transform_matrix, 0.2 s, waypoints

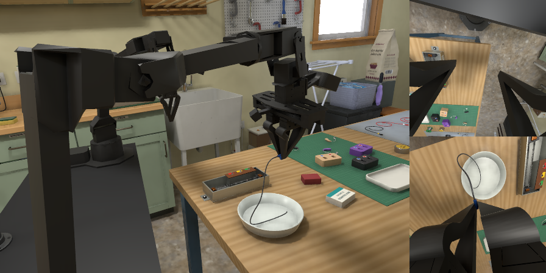R 436 -264 172, 8 7 -99, -13 99 6, 3. L 279 72 192, 3 1 -100, 5 100 1, 66. Camera 162 -684 382, 26 91 -33, 95 -30 -7
right matrix: -0.988 -0.133 0.076 0.436 -0.128 0.989 0.068 -0.264 -0.085 0.058 -0.995 0.172; gripper: 0.003
left matrix: -0.998 0.048 0.031 0.279 0.048 0.999 0.009 0.072 -0.030 0.011 -0.999 0.192; gripper: 0.066

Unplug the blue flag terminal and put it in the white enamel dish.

right matrix: -0.988 -0.133 0.076 0.439 -0.128 0.989 0.068 -0.265 -0.085 0.058 -0.995 0.134; gripper: 0.000
left matrix: -0.999 0.045 0.030 0.279 0.045 0.999 0.011 0.071 -0.029 0.012 -0.999 0.192
